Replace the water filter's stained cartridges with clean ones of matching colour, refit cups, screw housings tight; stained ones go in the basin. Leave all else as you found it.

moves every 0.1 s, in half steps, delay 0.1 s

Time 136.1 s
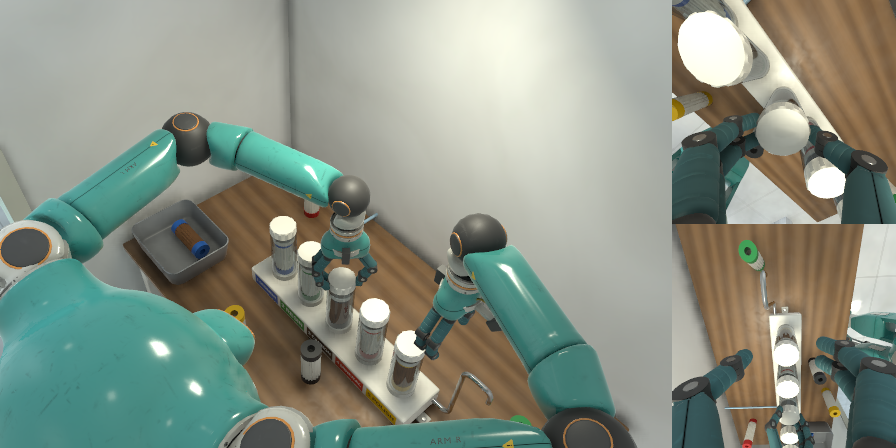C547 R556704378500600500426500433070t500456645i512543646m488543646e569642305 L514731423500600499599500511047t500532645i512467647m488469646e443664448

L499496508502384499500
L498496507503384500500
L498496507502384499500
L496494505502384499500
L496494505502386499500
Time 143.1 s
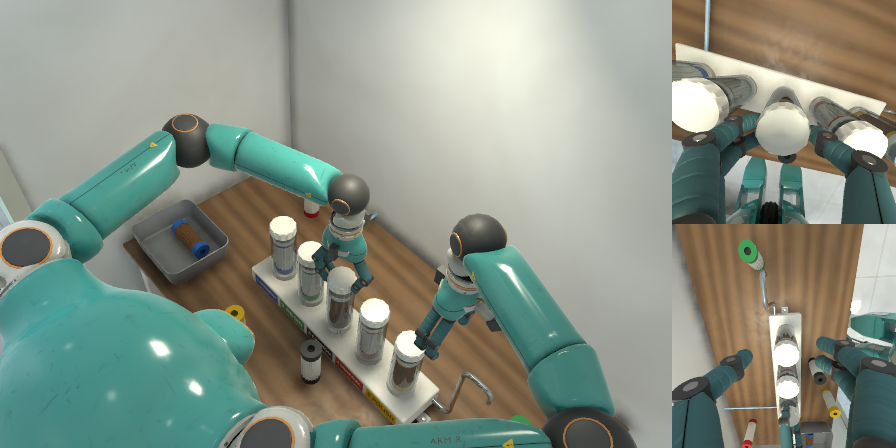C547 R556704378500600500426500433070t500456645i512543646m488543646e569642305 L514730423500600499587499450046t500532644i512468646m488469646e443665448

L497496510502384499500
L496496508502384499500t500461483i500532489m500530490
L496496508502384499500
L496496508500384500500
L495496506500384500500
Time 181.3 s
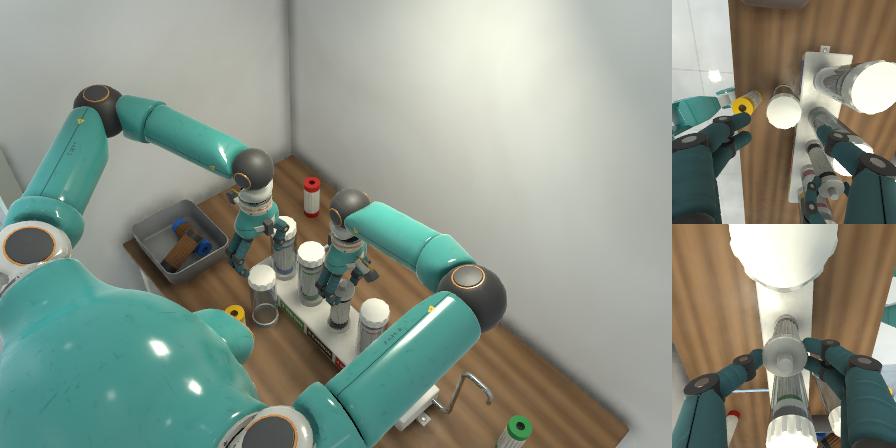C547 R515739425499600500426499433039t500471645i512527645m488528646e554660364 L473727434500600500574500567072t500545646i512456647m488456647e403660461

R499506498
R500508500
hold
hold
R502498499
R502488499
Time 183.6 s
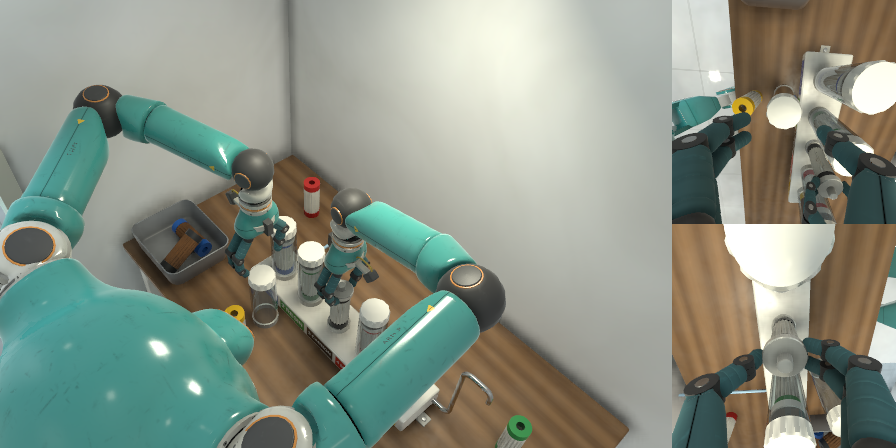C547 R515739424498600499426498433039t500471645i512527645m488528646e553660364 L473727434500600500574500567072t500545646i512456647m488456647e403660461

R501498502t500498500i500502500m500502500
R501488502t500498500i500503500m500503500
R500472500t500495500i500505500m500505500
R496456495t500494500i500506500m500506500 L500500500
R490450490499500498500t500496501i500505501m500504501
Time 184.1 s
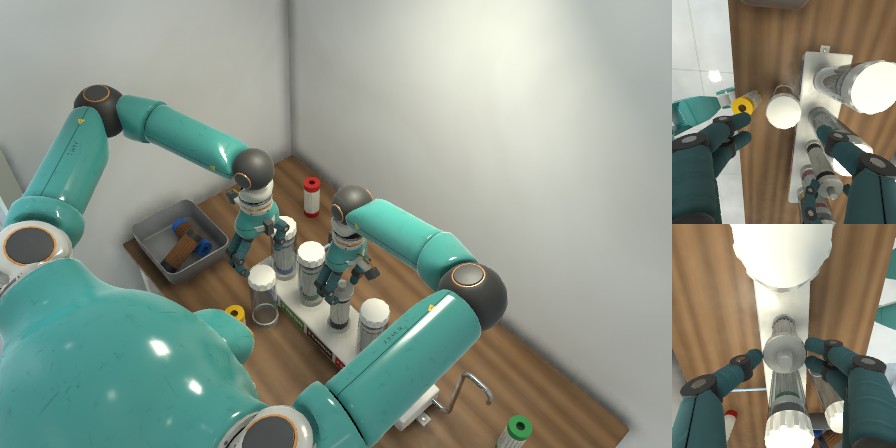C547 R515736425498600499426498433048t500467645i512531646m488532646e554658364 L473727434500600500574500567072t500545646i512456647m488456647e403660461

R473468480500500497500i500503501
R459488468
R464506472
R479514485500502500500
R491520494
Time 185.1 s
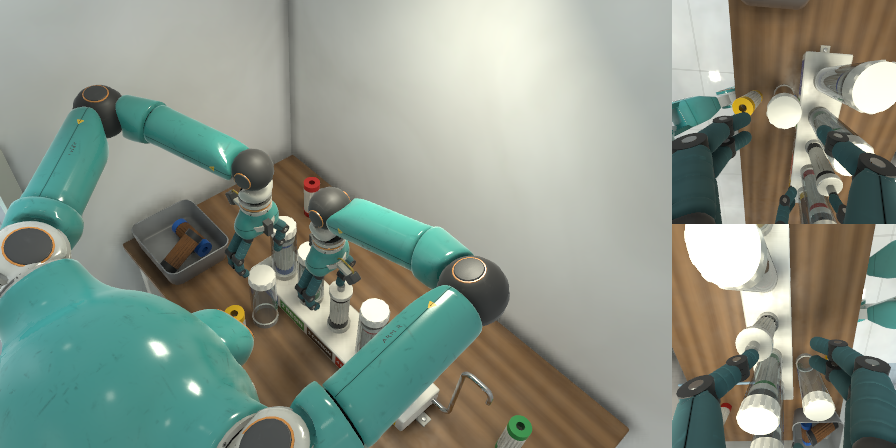C547 R507732418501600502425502433055t500464645i512536647m488536647e553654363 L473727434500600500574500567072t500545646i512456647m488456647e403660461

Rt500499501
Rt500498501
hold
hold
R502510496494498505500t500494502i500503500m500503500 L502506503
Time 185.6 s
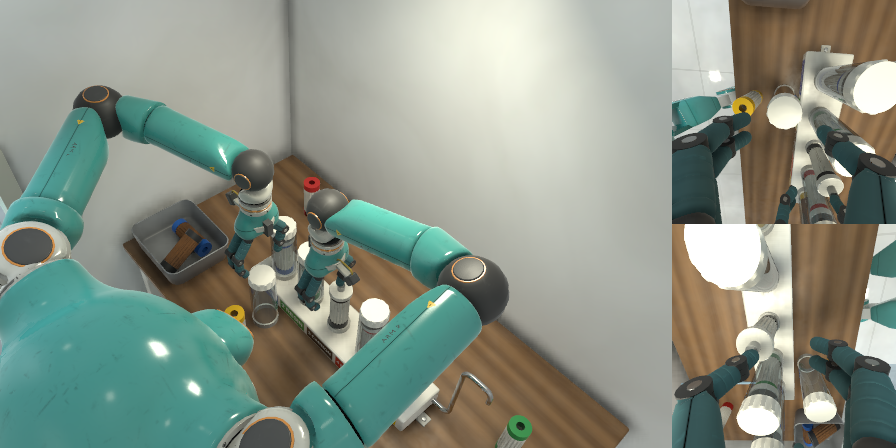C547 R507732418502600502425503434055t500464644i512536647m488536647e553654363 L473727434499600500574501567072t500545646i512456647m488456647e404660461

R504494495 L502520503
R513472488t500494502 L501538504
R525452477i500501500 L502550503502502499500
R539450459t500501500e528464447 L501552502
R553460444t500502499 L501546502
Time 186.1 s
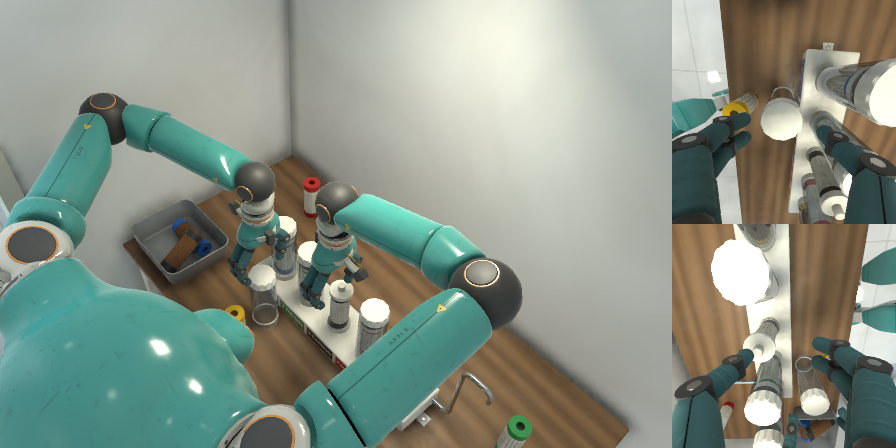C547 R510725414500600500426500433065t500457647i512539647m488538647e556651359 L473736435500600500575500567072t500545646i512456647m488456647e404665462

R564466435 L500536500
R570470430 L500524500
R571468428t500501500 L500512500
R571468428
R571470428499500498500
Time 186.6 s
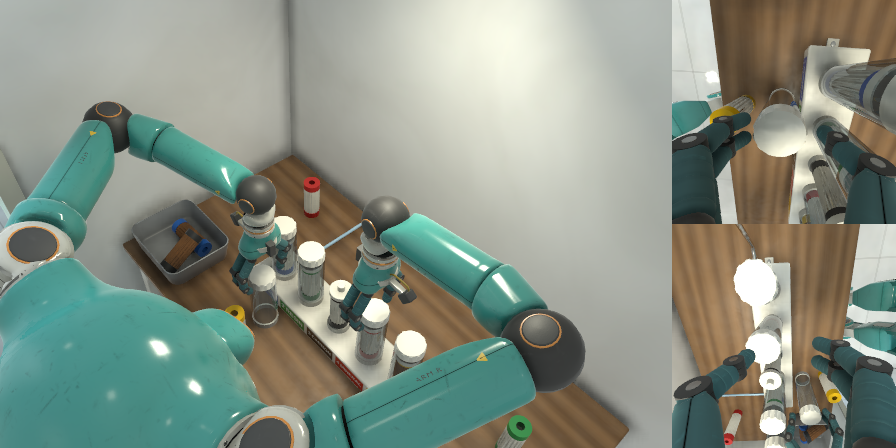C547 R529715396500600500426500433062t500460646i512539647m488538647e566645336 L473743435500600500575500567072t500545646i512456647m488456647e405669462

R571470428e512484399
R566470431
R559474439
R544482455
R528488474
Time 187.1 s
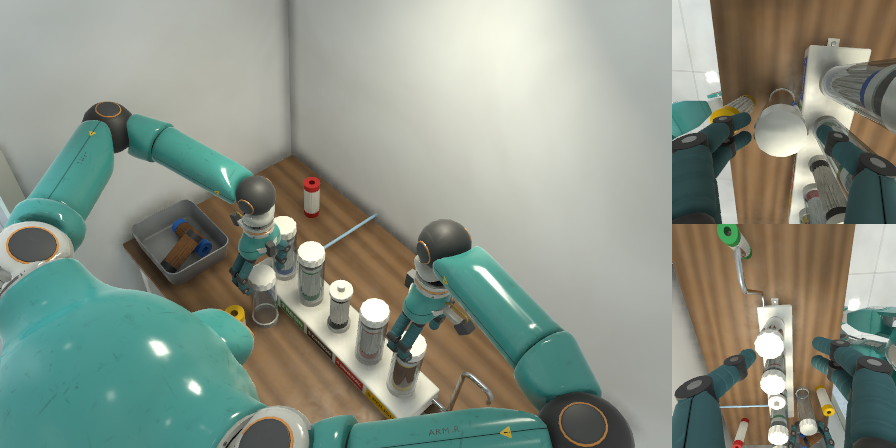C547 R546708377500600500426500433062t500460646i512539647m488538647e570642308 L473743435500600500575500567072t500545646i512456647m488456647e405669462

R512496489
R503500498
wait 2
Lt500496500i500504500m500504500
Lt500488500i500512500m500512500
Li500512500m500512500
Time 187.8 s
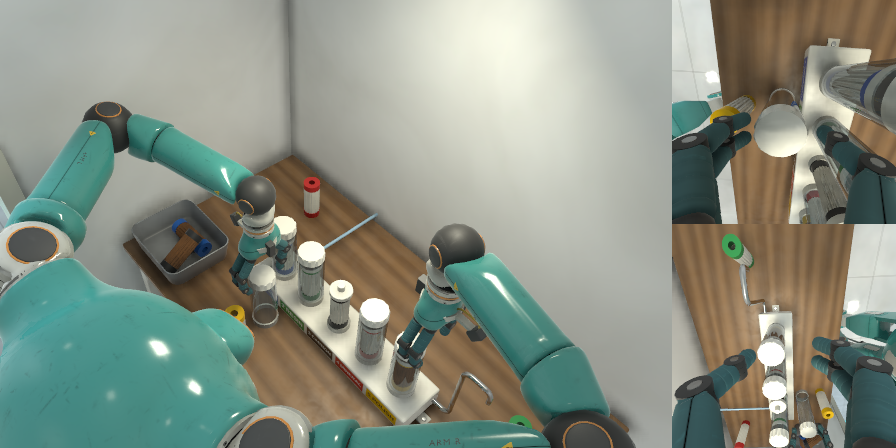C547 R549707375500600500426500433062t500460646i512539647m488538647e569642304 L473743435500600500575500567072t500545646i512456647m488456647e405669462

Lt500488500i500512500m500512500
Lt500495499i500504499m500504499
Lt500480495i500515497m500515497
Lt500464485i500527491m500527491
Lt500456478i500535487m500535487
L500498500t500458480m500534488
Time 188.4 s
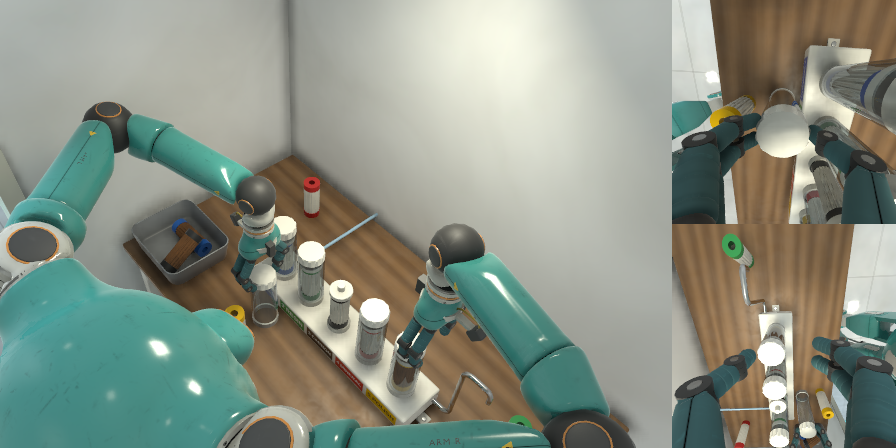C547 R548707375500600500426500433062t500460646i512539647m488538647e569642304 L473743435500600500575500567048t500532645i512468646m488467646e405669462

L500486500i500535487m500536487
L500468500500496500500t500460481i500535488m500535488
L503440500500476500500i500534488
L507416500499454498500t500461483m500534489
L513400500499442498500i500533489e504442495
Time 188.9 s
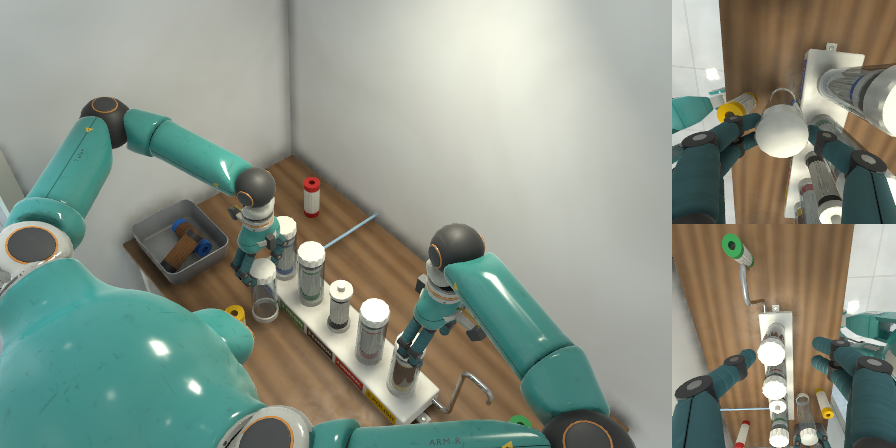C547 R548707375500600500426500433062t500460646i512539647m488538647e569642304 L473736435500600500569500572046t500531645i512468646m488467646e404666462

L516394501500438500500t500462483m500533489e511436492
R500500500 L520392500500436500500
L520394500500436500500
L520398500500438500500
L523404501500440500500
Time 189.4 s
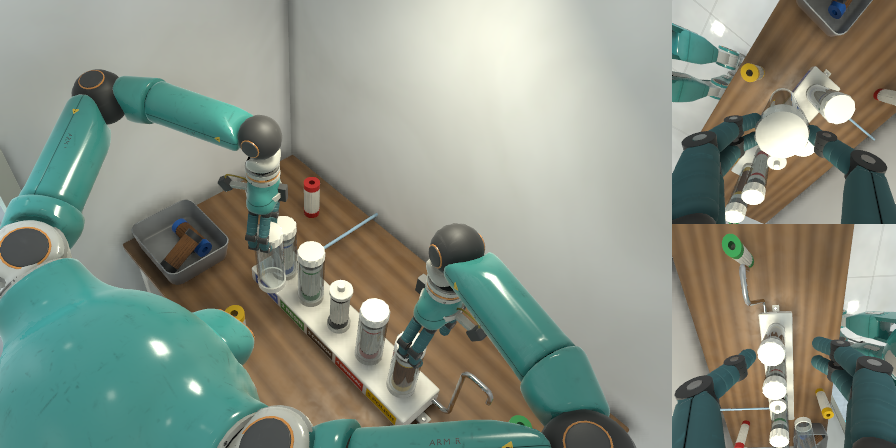C547 R548707375500600500426500433062t500460646i512539647m488538647e569642304 L478707435500600500518500598047t500531645i512468646m488467646e406650459

L530422503500448500500
L540442503500456500500
L555466504500458500500
L569482506500454500500
L583492508502450499500
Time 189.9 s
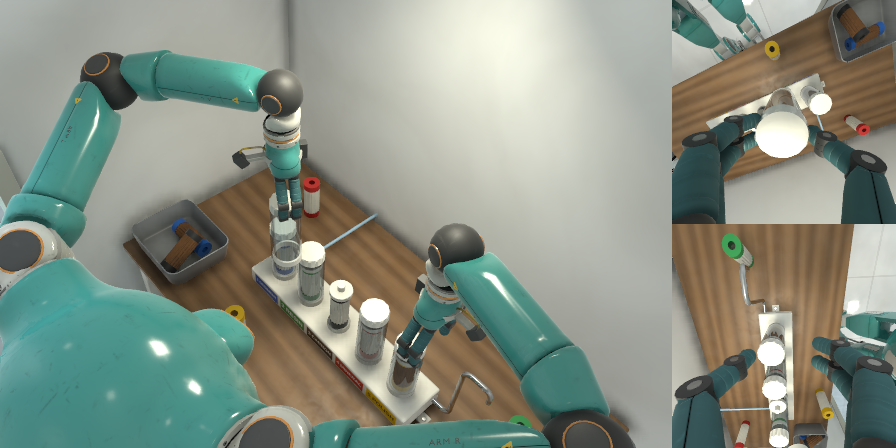C547 R548707375500600500426500433062t500460646i512539647m488538647e569642304 L488688436500600500470500595046t500531645i512468646m488467646e416640455

L588496507502450499500
L568500504502460499500
L542500503502474499500
L520500503
hold
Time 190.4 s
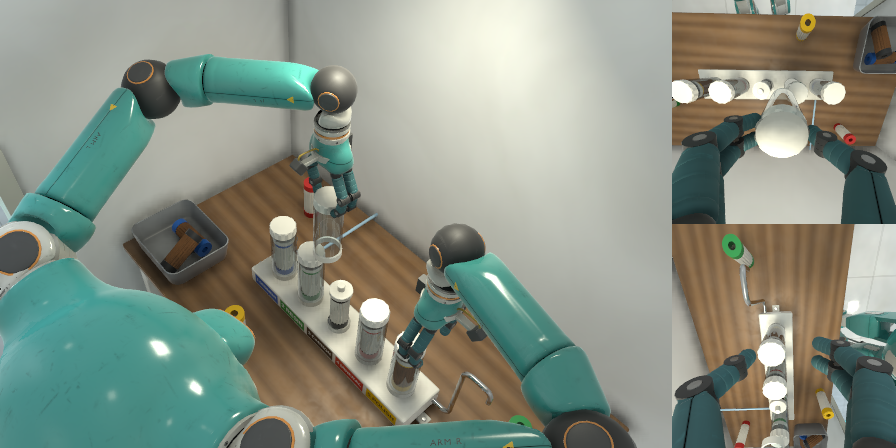C547 R549707375500600500426500433062t500460646i512539647m488538647e569642304 L507687437499600500436499576046t500531645i512468646m488467646e433638448

hold
hold
L504500489
L509502476
L519504456
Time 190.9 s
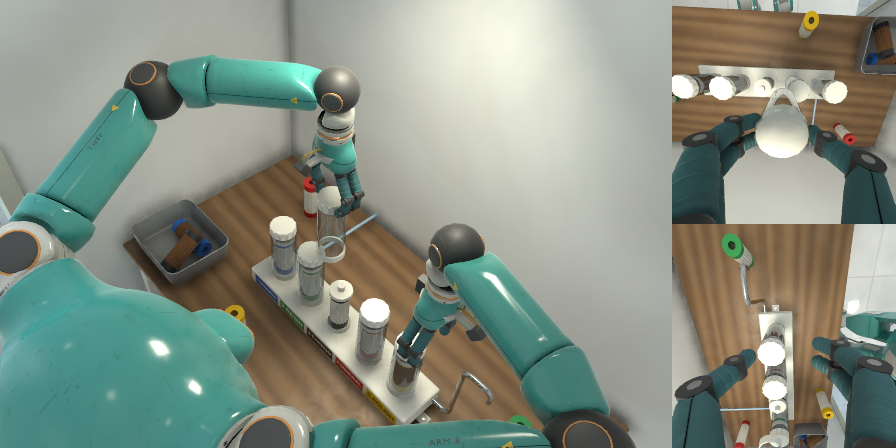C547 R548707375500600500426500433062t500460646i512539647m488538647e569642304 L508688437500600500435500576046t500531645i512468646m488467646e434639447

L527508443
L524520448
L517534463
L510546483
L502550496
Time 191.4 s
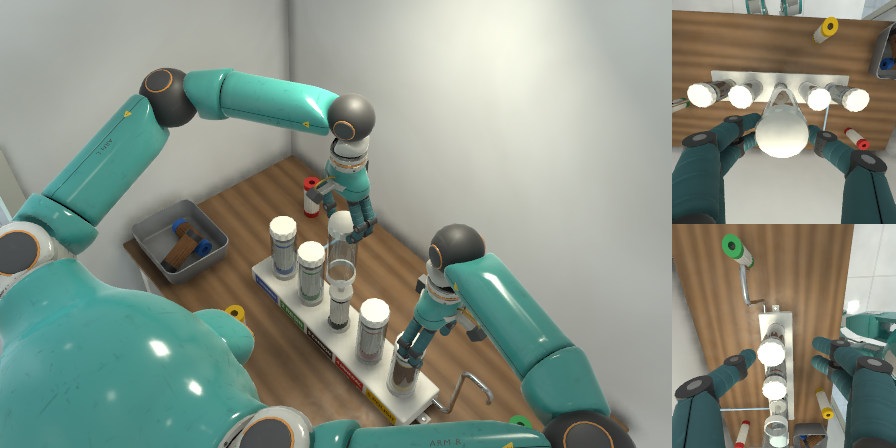C547 R549707375500600500426500433062t500460646i512539647m488538647e569642304 L513692424500600500435499576046t500531645i512468646m488467646e441640444

L498540501
L498524501
L500514500
L500510500
L500506500
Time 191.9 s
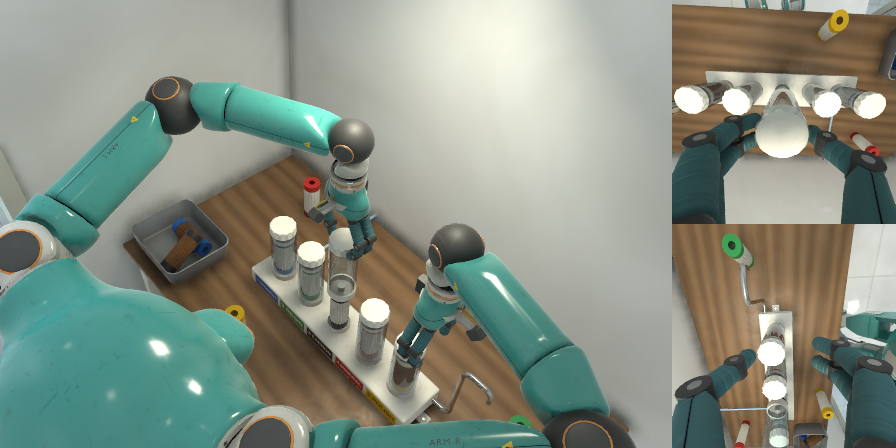C547 R548707375500600500426500433062t500460646i512539647m488538647e569642304 L513701424500600500435500576046t500531645i512468646m488467646e442644445

hold
hold
hold
L500512500
L500528500
L500548500
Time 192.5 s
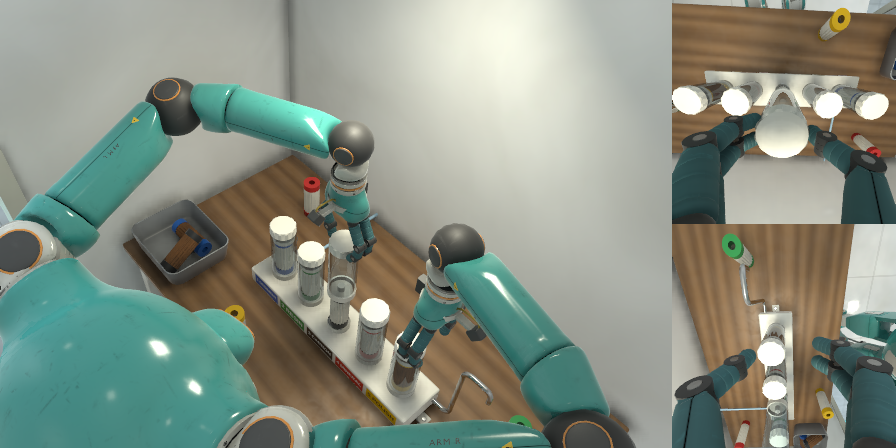C547 R548707375500600500426500433062t500460646i512539647m488538647e569642304 L513703424500600500435500576046t500531645i512468646m488467646e442645445

L500562500
L500568500
L501566502
L500562500
L499556498
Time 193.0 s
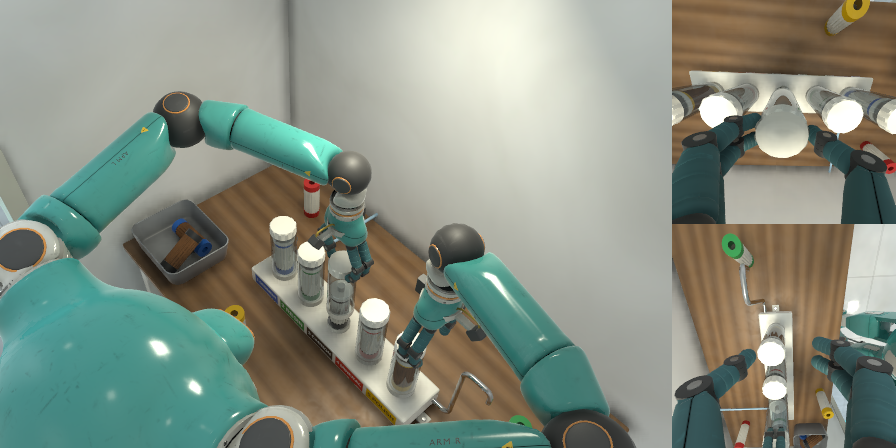C547 R548707375500600500426500433062t500460646i512539647m488538647e569642304 L513720424500600500435500576046t500531645i512468646m488467646e443653447

L500542500
L500524500
L498516501
L500512500
L500506500498500501500
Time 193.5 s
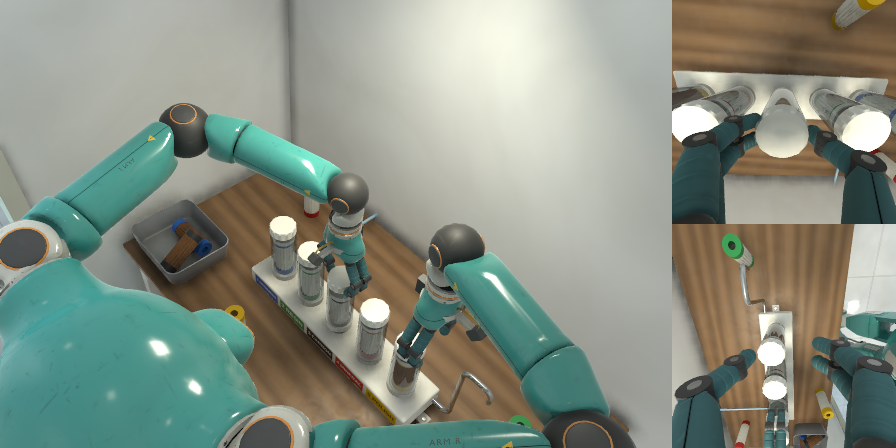C547 R548707375500600500426500433062t500460646i512539647m488538647e569642304 L513730424500600500435500576047t500531645i512468646m488467646e443659448

hold
hold
hold
L499504498500510500500
L499504498500526500500
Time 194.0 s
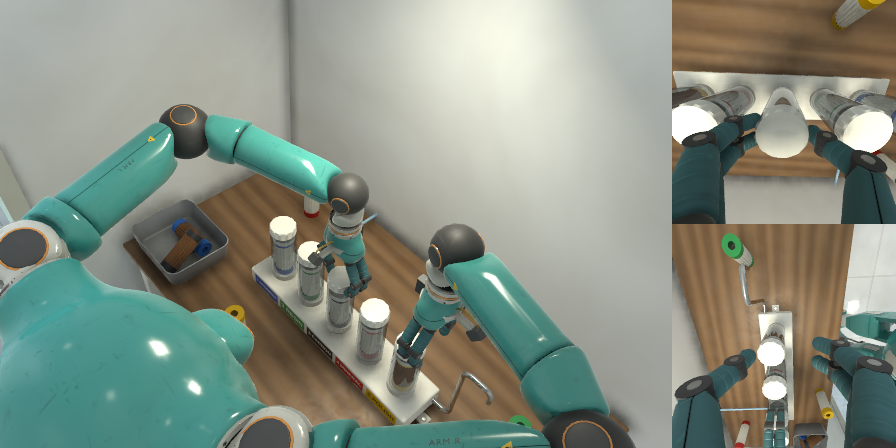C547 R548707375500600500426500433062t500460646i512539647m488538647e569642304 L513730424500600499435500576047t500531645i512468646m488467646e443659448

L500502500501546502500
L499502498501564502500
L500502497501586502500
L500502497500602503500
L499502498500610503500
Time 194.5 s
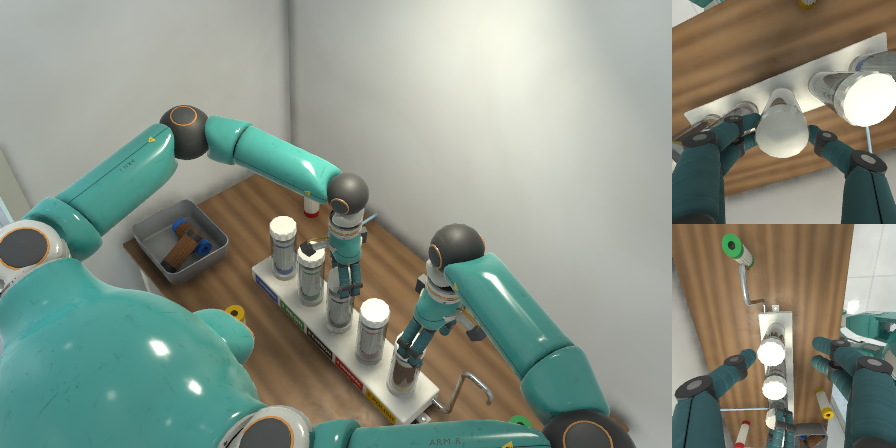C547 R548707375500600500426500433062t500460646i512539647m488538647e569642304 L514730424500600500479500598047t500531645i512468646m488467646e443660448

L499502498501612502500e502500499
L498502497501614502500
L498502497501612502500
L498502497500612503500
L498502497500612503500
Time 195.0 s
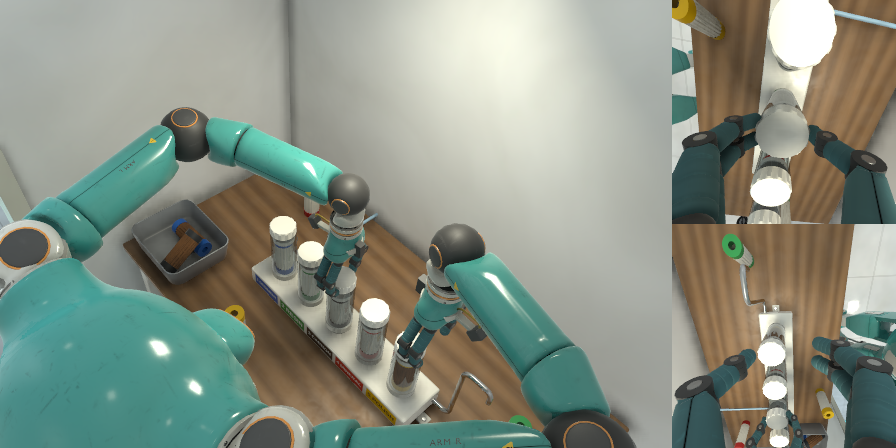C547 R549707375500600500426500433062t500460646i512539647m488538647e569642304 L514730424500600501574500568047t500531645i512468646m488467646e443661448

L496502498501614502500t500462484
L496502498501614502500
L497502500500612503500
L496502501500612503500
L496502501500612503500
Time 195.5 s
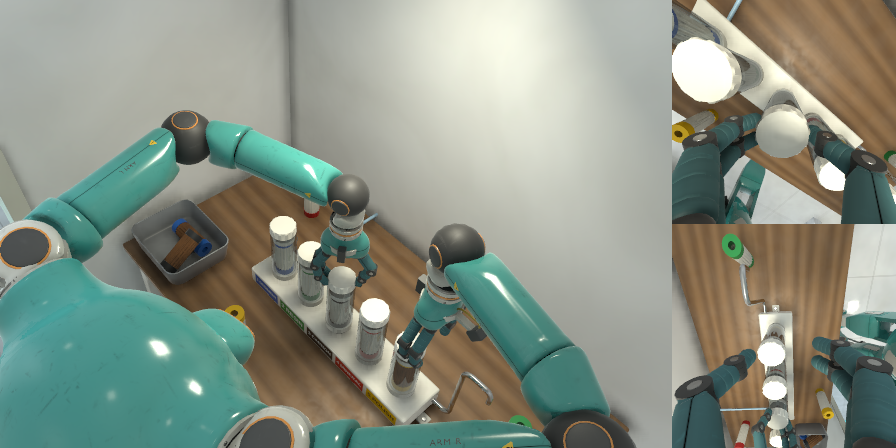C547 R549707375500600500426500433062t500460646i512539647m488538647e569642304 L514730424501600500595499470046t500531645i512468646m488468646e443663448

L496502501501612502500
L497502502501612502500
L497502502502612503500
L498502504502612503500
L498502504502612503500
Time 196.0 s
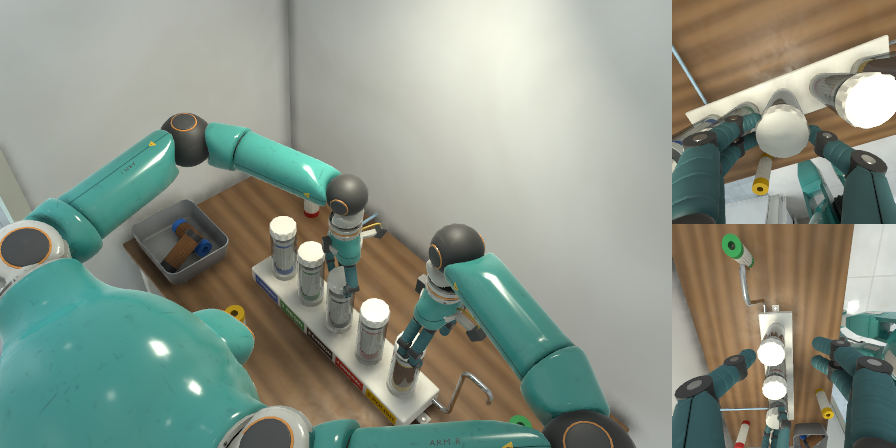C547 R548707375500600500426500433062t500460646i512539647m488538647e569642304 L514730423501600500521499402046t500531645i512468646m488468646e443664448

L498502504501612502500
L499502506501612502500
L501502504501612502500
L501502504503612500500
L502502503503612500500
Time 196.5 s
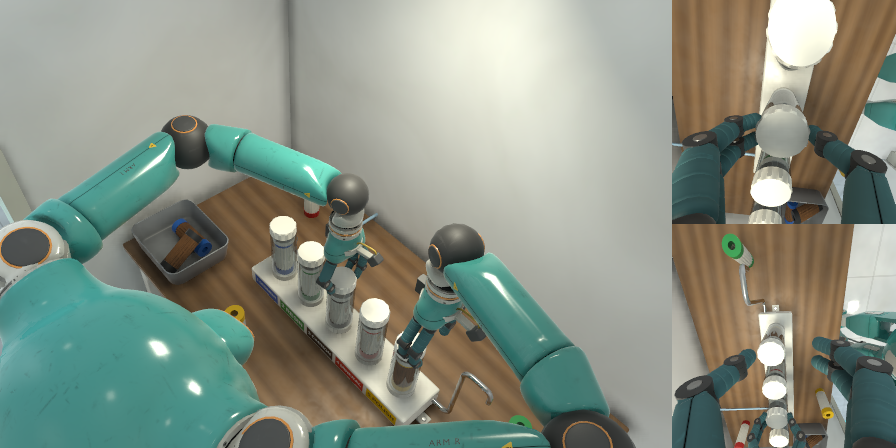C547 R548707375500600500426500433062t500460646i512539647m488538647e569642304 L514730423500600498426499433046t500531645i512468646m488468646e443666448

L504502505501608502500
L504502505501594502500
L502502503500572500500
L504502502500540500500
L504502502502514499500
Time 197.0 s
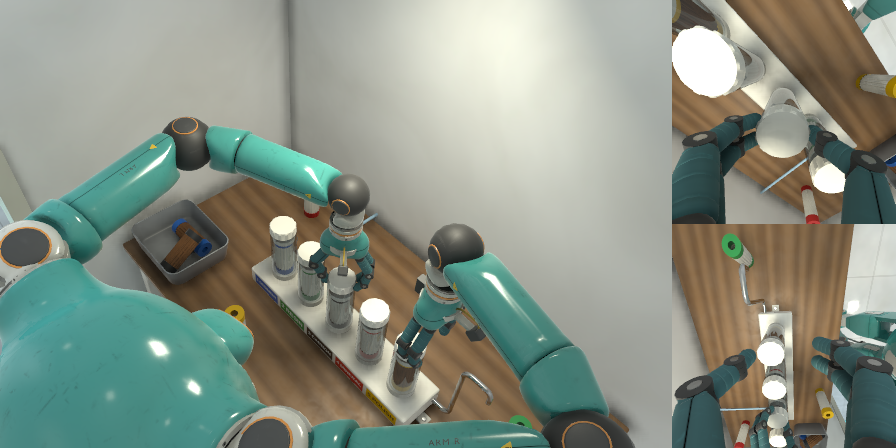C547 R548707375500600500426500433062t500460646i512539647m488538647e569642304 L514730424499600499401500516047t500532645i512468646m488468646e443666448

hold
hold
L501502502t500471490i500524493m500524493
L500502500502496499500t500490498i500509499m500509499
L498500501502492499500t500501500i500499500m500499500
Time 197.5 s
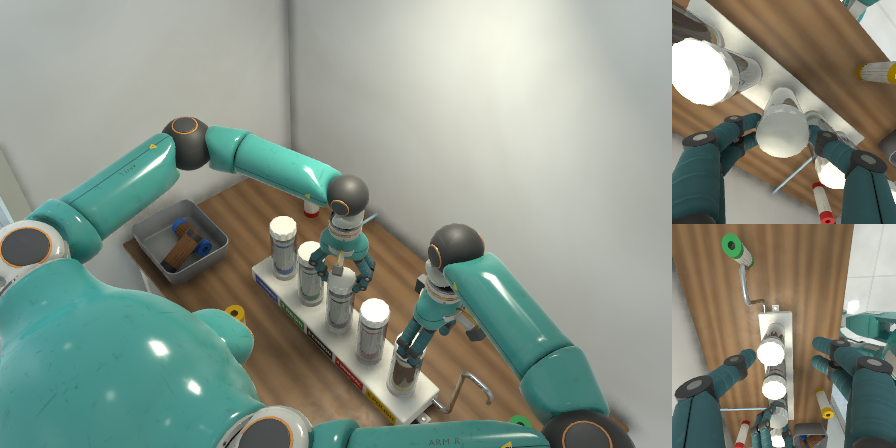C547 R548707375500600500426500433062t500460646i512539647m488538647e569642304 L513730424500600500402500522047t500532645i512468646m488468646e443666448

L497500500500486500500t500502500i500498500m500498500
L497500500500462500500t500503500i500497500m500497500
L497500500500436500500t500504500i500497500m500497500e498492501
L498500501500410497500t500508500i500493500m500493500
L501500502500392497500i500493500m500493500
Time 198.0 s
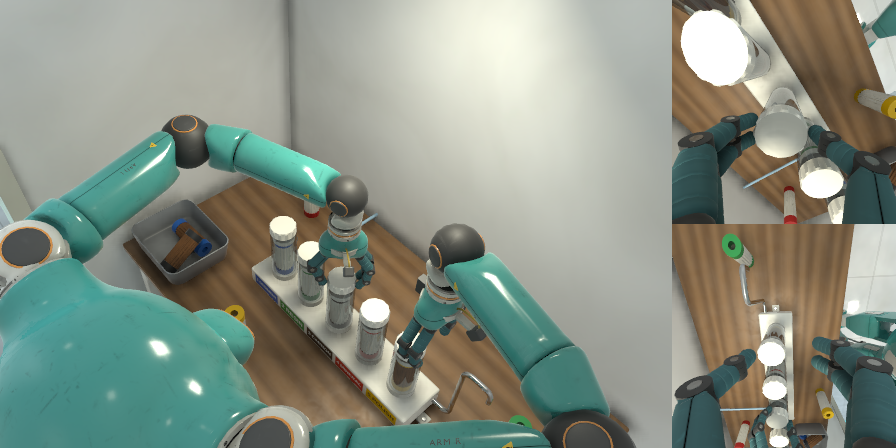C547 R548707375500600500426500433062t500460646i512539647m488538647e569642304 L513730424500600500401500484056t500536645i512463647m488463647e443665449

L501500502499386498500m500496500
L502500499500386500500i500498500m500499500
L502500499502386499500m500501500
L502500499500384497500t500500501i500501500
L500500500500384497500
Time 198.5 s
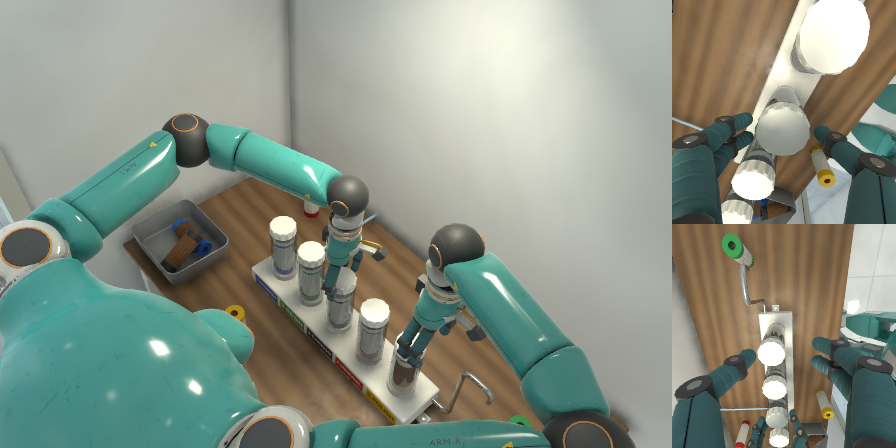C547 R548707375500600500426500433062t500460646i512539647m488538647e569642304 L513730424500600501467501406067t500542645i512458647m488458647e443665448

L498500501499386498500
L501500502499386498500
L501500502500384500500
L502500499500384500500e502490496
L500500500502384499500
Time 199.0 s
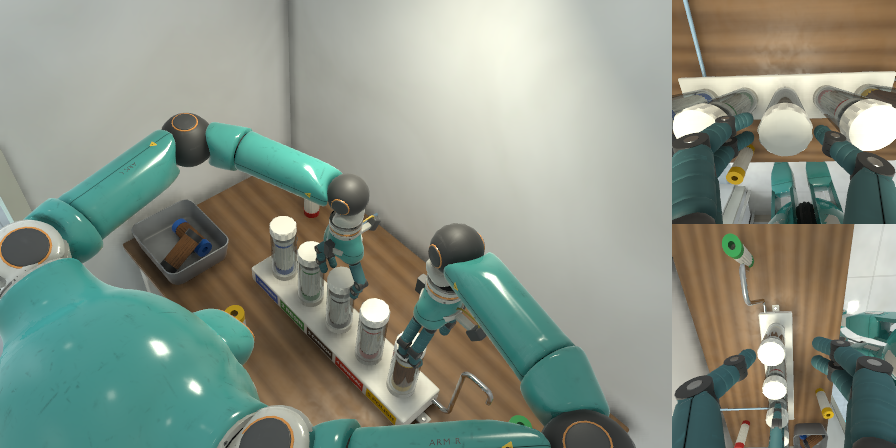C547 R548707375500600500426500433062t500460646i512539647m488538647e569642304 L513730424499600500568500427066t500542646i512459647m488458647e443664448

L500500500502386499500
L500502500500386497500
L501500502500386497500
L501500502499384498500
L500500500499384498500
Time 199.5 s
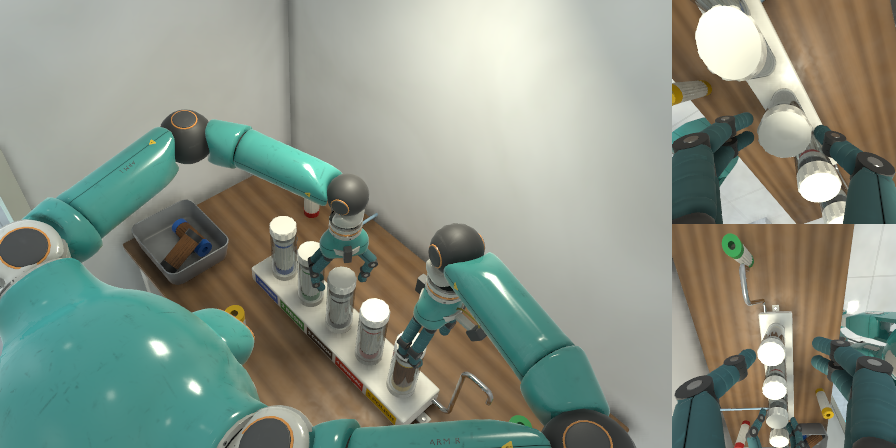C547 R548707375500600500426500433062t500460646i512539647m488538647e569642304 L514730424500600500596500527066t500542646i512459647m488458647e443662448

L500500500500386500500
L502500499500384500500
L502500499502384499500
L500500500500386497500
L500500500500386497500
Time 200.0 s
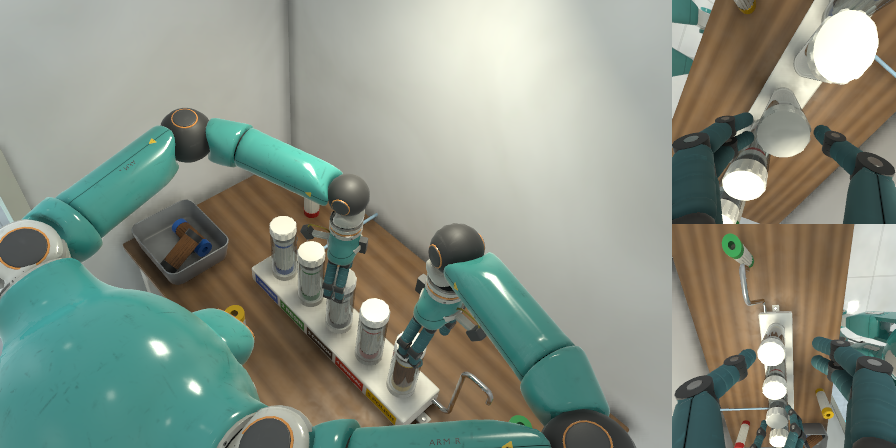C547 R548707375500600500426500433062t500460646i512539647m488538647e569642304 L514730424500600500521500598066t500542646i512459647m488458647e443661448

L500500500499384498500e503486498
L500500500499388498500
L501500502500404500500
L501500502500426500500
L500500500500458500500
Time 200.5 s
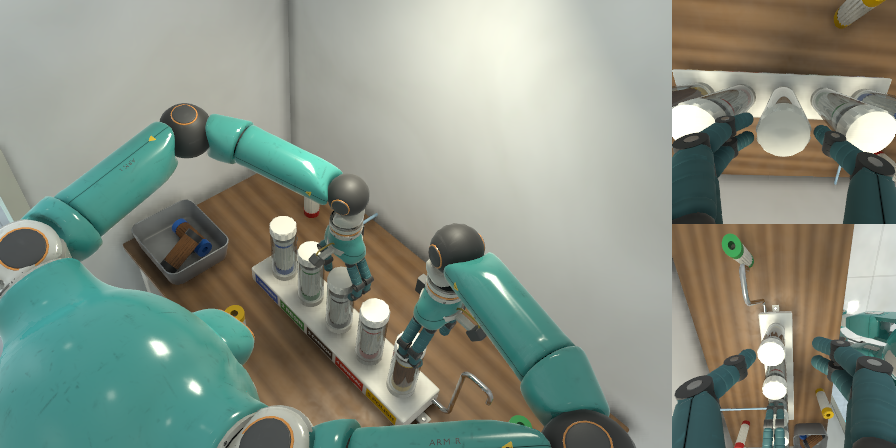C547 R548707375500600500426500433062t500460646i512539647m488538647e569642304 L514730424500600500430500571066t500542646i512459647m488458647e444658447

hold
hold
hold
Lt500492500i500508500m500508500
L498500501500502500500t500488500i500512500m500512500
L498500504500504500500t500488500i500512500m500512500
